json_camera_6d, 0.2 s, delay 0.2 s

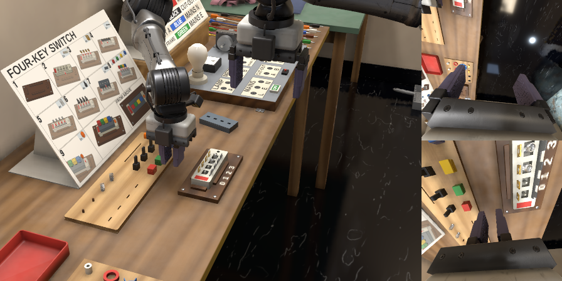R -84 36 1183, 0 85 53, 94 18 -29, 18. L 93 -96 886, 0 85 53, 94 18 -29, 94. Base. Camera 1528, 0 -85 -53
{"right": {"position": [-0.084, 0.036, 1.183], "rotation": [0.343, -0.500, 0.795, 0.939, 0.183, -0.290], "gripper": 0.018}, "left": {"position": [0.093, -0.096, 0.886], "rotation": [0.345, -0.496, 0.797, 0.939, 0.183, -0.292], "gripper": 0.094}, "base": [0.000, 0.000, 0.000]}

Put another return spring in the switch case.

{"right": {"position": [-0.160, 0.051, 1.162], "rotation": [0.343, -0.499, 0.796, 0.939, 0.184, -0.290], "gripper": 0.018}, "left": {"position": [0.093, -0.096, 0.886], "rotation": [0.345, -0.496, 0.797, 0.939, 0.183, -0.292], "gripper": 0.094}, "base": [0.000, 0.000, 0.000]}
